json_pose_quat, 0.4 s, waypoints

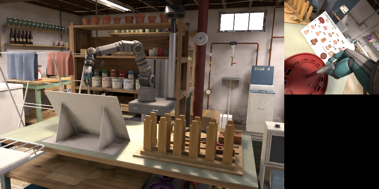R 467 -242 267, -1 0 -100, 97 23 -1, 6, tips 10 30 104, 23 49 105, 3 48 104. Base. Camera 1756 636 461, -92 -36 -17, -37 93 1
{"arm": {"position": [0.467, -0.242, 0.267], "rotation": [0.003, -0.620, -0.784, 0.002], "gripper": 0.006, "thumb": [0.010, 0.030, 0.104], "index": [0.023, 0.049, 0.105], "middle": [0.003, 0.048, 0.104]}, "base": [0.000, 0.000, 0.000]}

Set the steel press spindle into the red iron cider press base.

{"arm": {"position": [0.467, -0.239, 0.267], "rotation": [0.001, -0.906, -0.423, 0.000], "gripper": 0.000, "thumb": [0.017, 0.062, 0.087], "index": [0.016, 0.029, 0.094], "middle": [0.004, 0.036, 0.098]}, "base": [0.000, -0.001, 0.000]}
